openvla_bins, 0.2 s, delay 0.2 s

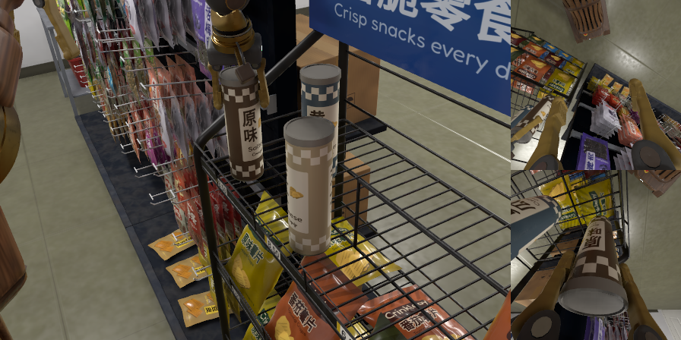R -26 -130 881, 8 66 75, -100 3 8, 67. L -350 -198 797, 6 83 55, -95 -12 29, 100. Camera 533, -7 -83 -55

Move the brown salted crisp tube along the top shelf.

128 128 128 128 128 128 255 128 128 128 128 128 128 255
